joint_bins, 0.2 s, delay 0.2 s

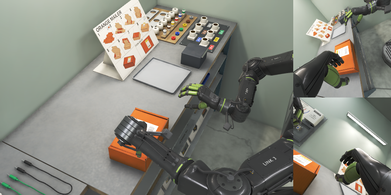R joints 47 23 -93 116 -53 -89 90, 471 8 966, 88 8 -48, 47 5 88, 44, tips 15 17 125, 22 76 125, 4 76 125, -13 76 122, -27 79 109. L joints 101 63 -104 83 126 -64 -57, 509 321 996, 0 0 -100, -38 93 0, 50, tips 15 -14 124, 21 -79 125, 4 -79 125, -12 -80 122, -27 -81 109. Torso joints 425. Base. Camera 194 876 1797, 34 -66 -67, -89 -46 0

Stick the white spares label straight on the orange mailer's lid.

done
